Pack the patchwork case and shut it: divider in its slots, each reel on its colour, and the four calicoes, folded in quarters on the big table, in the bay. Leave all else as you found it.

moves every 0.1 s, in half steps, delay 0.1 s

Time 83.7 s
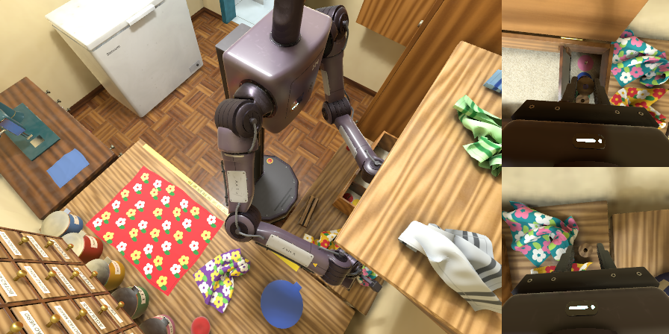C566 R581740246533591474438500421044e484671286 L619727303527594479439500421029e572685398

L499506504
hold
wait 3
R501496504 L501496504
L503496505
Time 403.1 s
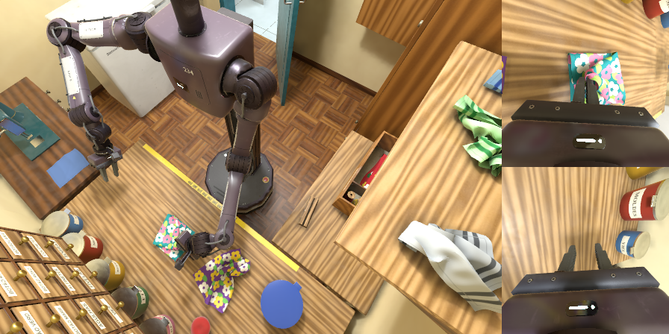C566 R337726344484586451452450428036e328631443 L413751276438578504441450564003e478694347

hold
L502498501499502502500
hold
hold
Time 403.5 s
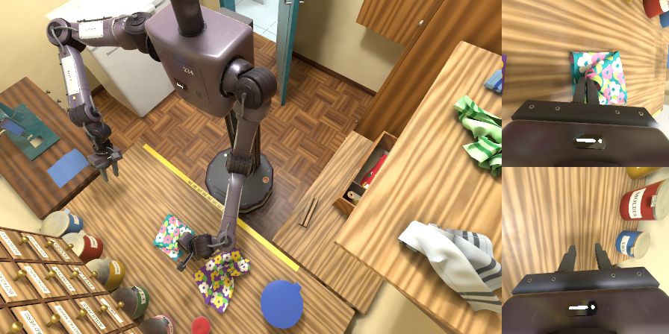C566 R337726344484586451452450428036e328631443 L413752276436577505443448564003e479694346

hold
hold
L501498502
L501500504
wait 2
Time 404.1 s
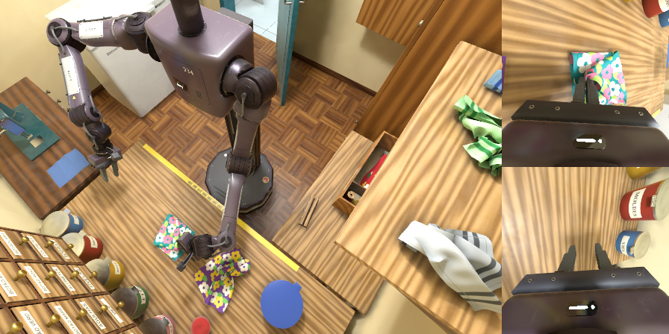C566 R337726344484586451452450428036e328631443 L413752276436577506443448564003e479694346

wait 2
L502496499500500500504
L504496499500498500510
L507496498
L509496496500500500516
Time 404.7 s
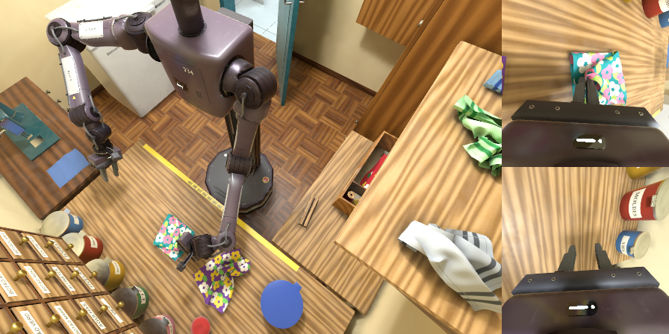C566 R337726344484586451452450428036e328631443 L413752275436577505443448564003e479694346

L513494491
L520492487500498500500
L525490484499498498500
L527486487497498495503
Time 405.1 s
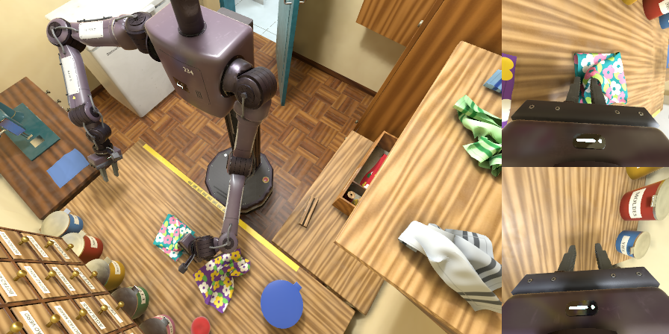C566 R337726344484586451452450428036e328631443 L416751273437577505442448563019e480694345

L521478493494496492500
L512472501489494487504
L501462513485490479500
L494454521484488475503
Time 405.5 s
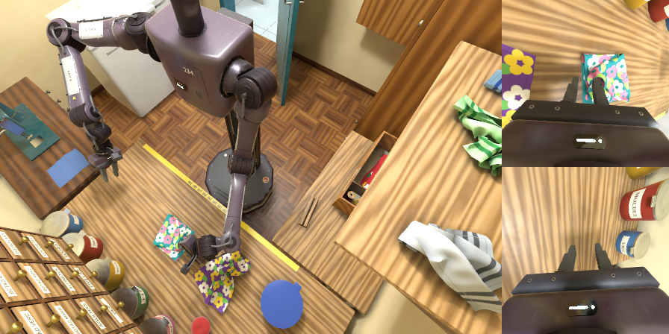C566 R337726344484586451452450428036e328631443 L420747271442581499437456564026e480695347

L492454523486488477500
L493462519487490480500
L496472515490494485500
L499480510492496492500
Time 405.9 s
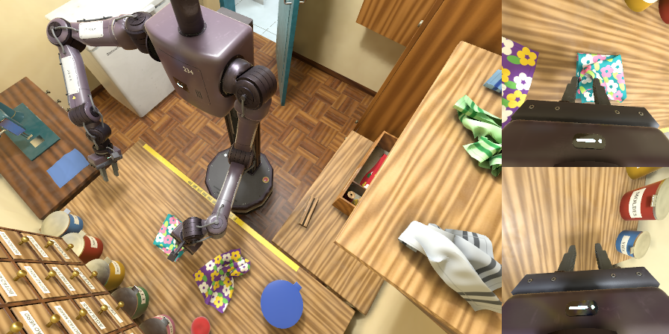C566 R337726345484586451452450428036e328631443 L418737276458589485425475561029e481698356

L501490504
hold
L502500501500500500500
hold
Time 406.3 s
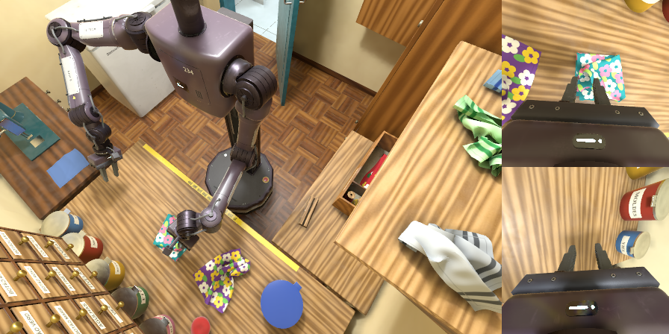C566 R337726344484586451452450428036e328631443 L417735277462590481423481561029e483698357

hold
R517500492501504496500 L504498501
R532504482502508492500
R550508470503512488500
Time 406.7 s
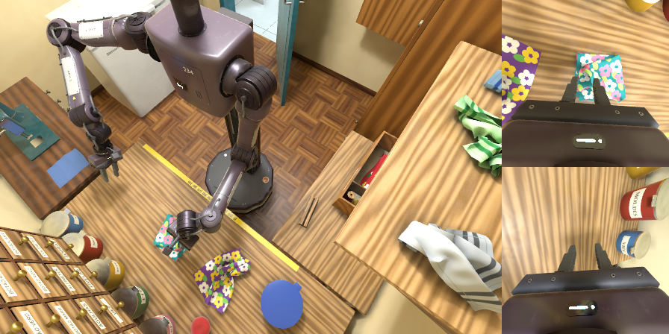C566 R338726344484586452450451429036e328632442 L417735277462591481423481561029e483698357

R565510460507516483500
R580512454507520481500
R587514450506520479500e516520407
R589514448507522477500e520518408
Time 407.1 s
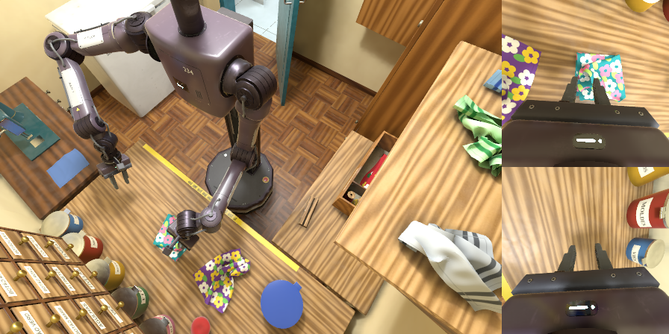C566 R352728335489590457437460434036e329635428 L417735277462591481423481561029e483698357

R589512448507522477500e528520410
R589514448508522477500
R588514448508522477500
R588512448507522477500
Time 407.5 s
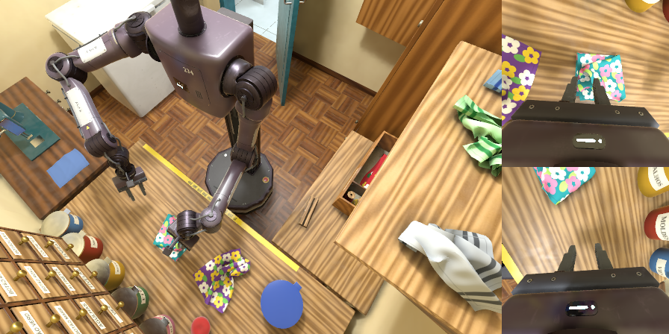C566 R369732325497592462423474442036e335640408 L418735277462591481423481561029e483698357

R587512450506520479500
R577512455505518481500
R565508462505516483500e540518453
R545504473503512488500
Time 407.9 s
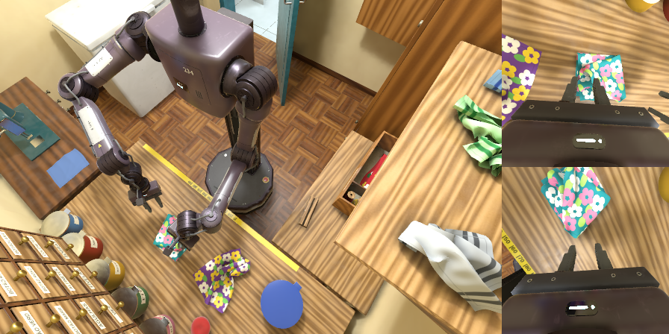C566 R390735312509594468410493456036e345647394 L418735277462591481423481561029e483698357

R530502483502508492500
R514502494
hold
hold
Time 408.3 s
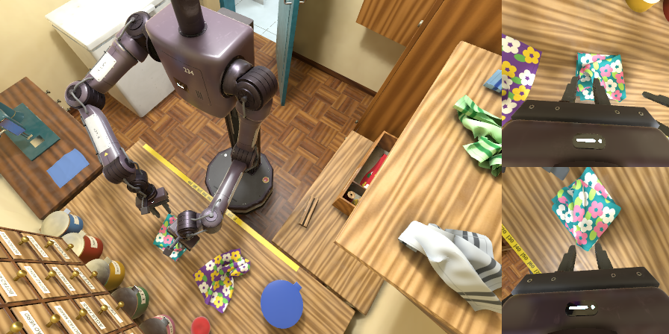C566 R397736307513594469407500462036e350649389 L418735277462590481423481561029e483698357

hold
hold
R499498504
hold
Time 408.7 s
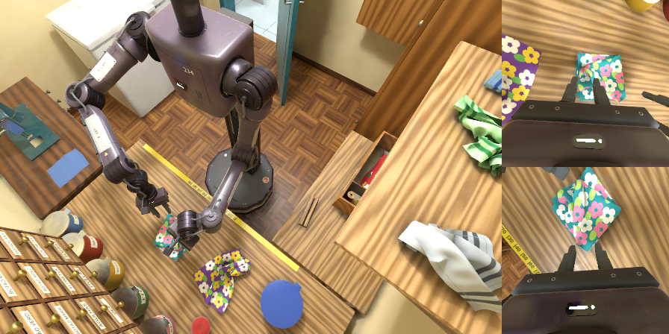C566 R397736307513594469407500462036e349649389 L418735277462591481423481561029e483698357

R499498504
hold
hold
hold
R505504497 L504498499
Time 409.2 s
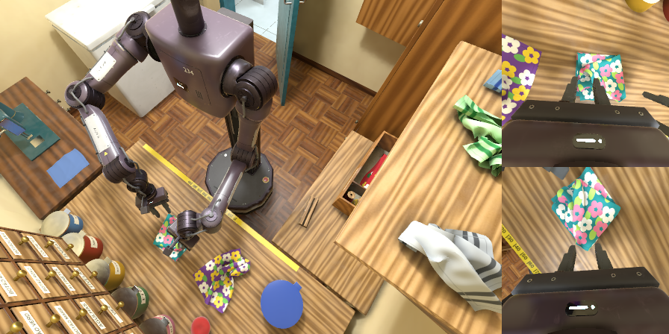C566 R397736307513594469407500462036e349649389 L418735277462590481423481561029e483698357

R513512491504500501500 L511498497501502502500
R520522487508502502500 L517498492501504502500
R528528483507502504497 L520498489501506504500
R528532483509502505500 L525500486503506505500
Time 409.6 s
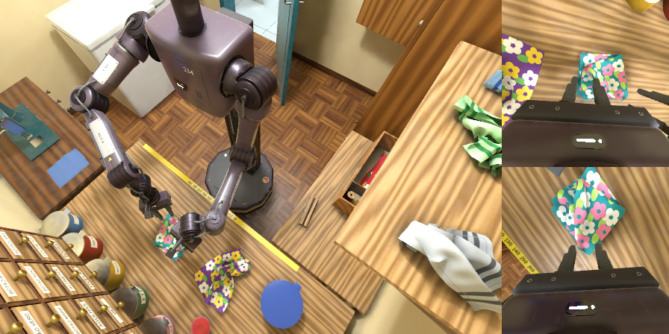C566 R399739305512595472407500463036e353650385 L420735276461590482424479562029e481698357

R523534484509502505500 L529500487503506505500
R517534490 L529498485500506506500
R509530496 L529498487500506506500e475490487
R502524501 L524498490501506504500e468488487
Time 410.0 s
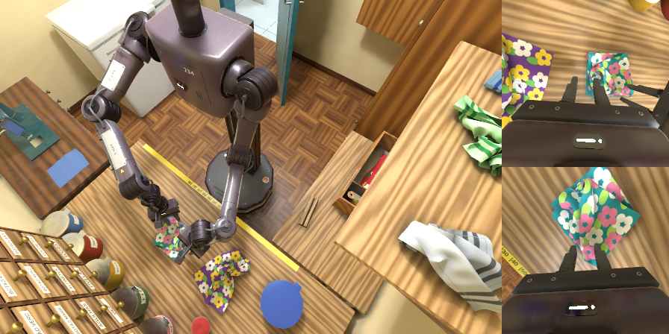C566 R404748301509597477407500464033e364653378 L427736271455588485429475565029e478697355

R499518502 L517498492501506504500e475488485
R498512501500500500500 L514498494501504502500e485490485
R501508502 L511496497e491492489
R501504504 Le496498493
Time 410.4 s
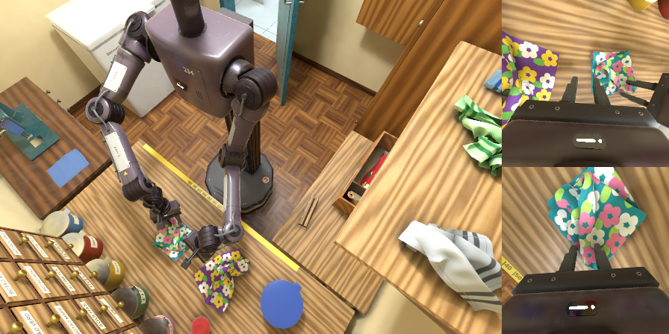C566 R404752301509597477407500464033e366655378 L430736269452587488432472568029e471694353

L501496502500500500500
hold
hold
hold
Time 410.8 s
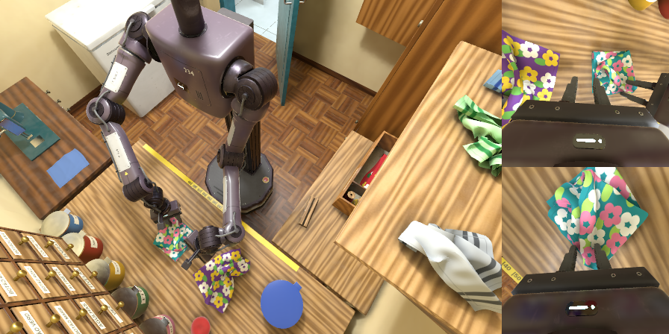C566 R404753301509597477407500464033e366656378 L430735269452587488432472568029e470694352

hold
hold
L501496504
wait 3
R499500502500500500495
R499502502500500500488
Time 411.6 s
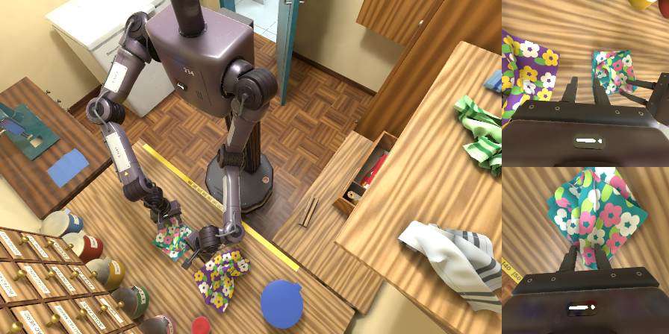C566 R404753301509597477407500464033e366656378 L431735269452587488432472568029e470694353

R499502504
R497500503500500500480
R495500503
R496498501500500500484
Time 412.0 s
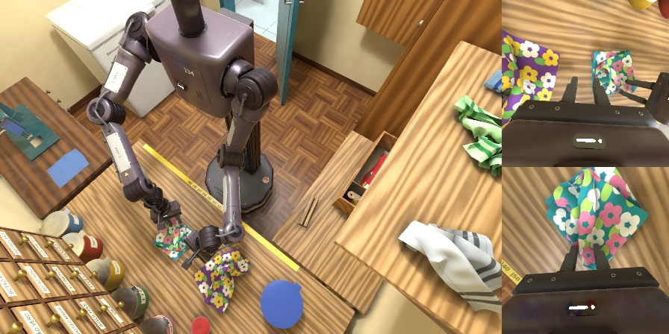C566 R404753301509597477407500464023e366656378 L431735269452587488432472568029e470694352

R496498501
R496498501500500500495
R496498501
hold
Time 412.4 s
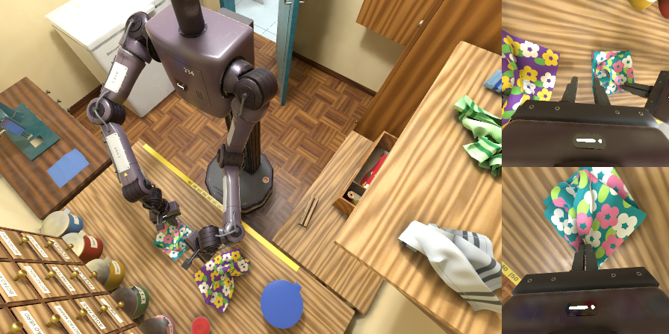C566 R403753301509597477407500464002e366656378 L431735269452587488432472568029e470694352

R498500501
hold
R499498504
hold
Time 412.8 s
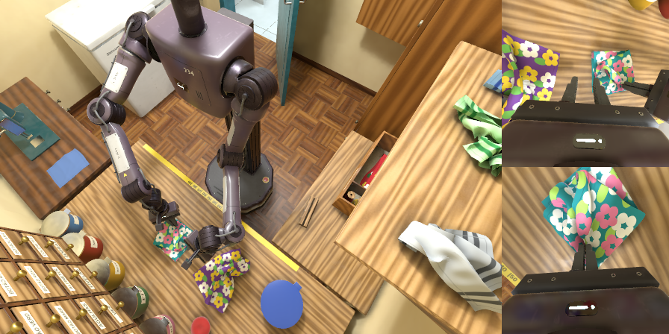C566 R403753300509597478407500464002e367656378 L431735269452587488432472568029e470694352

hold
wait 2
R501492502499500498500
R503482503499500496500
R508472502500502494500
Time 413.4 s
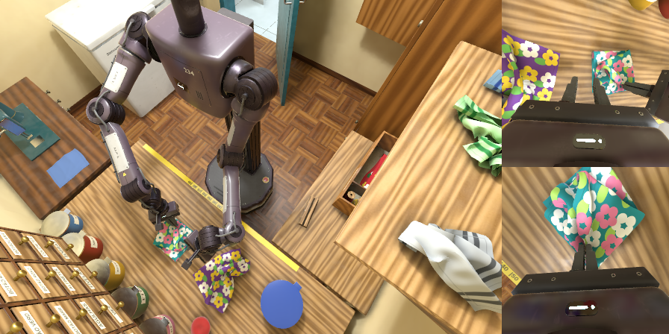C566 R403752300510597477407501464002e366656378 L431735269452587488432472568029e470694352

R510466501501502490500e492484498
R514462496502504484500
R519462493502506478500
R519468491503506476500
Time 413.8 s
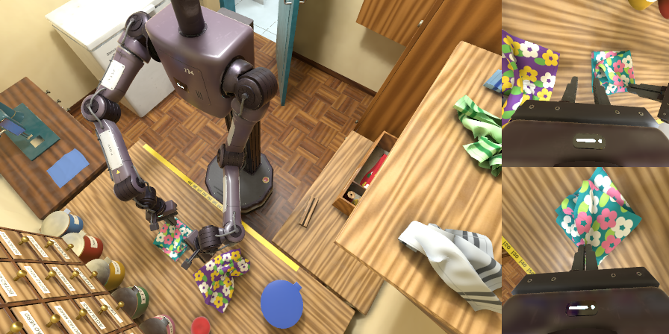C566 R406745299518596478406510467002e364653378 L431735269452587488432472568029e470694353

R517476490502506478500
R512482493501506482500
R509488496499504487500
R504492499500502494500
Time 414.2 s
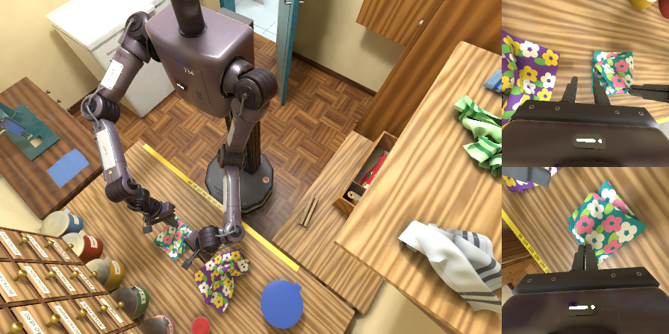C566 R409740297532592478408525471002e363653379 L431736269452587488432472568029e470694353

R501496502
hold
hold
hold
R504500499501502496500
